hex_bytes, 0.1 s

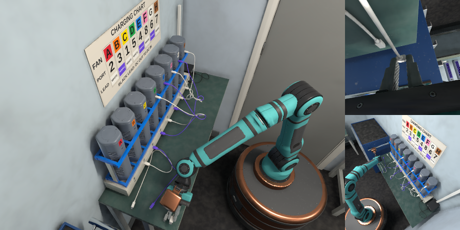R -1 1005 291, -28 62 -74, 93 -1 -36, 15. Camera 1833, 0 75 66, 100 0 0

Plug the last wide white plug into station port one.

7C67727A08F68468D4FFF
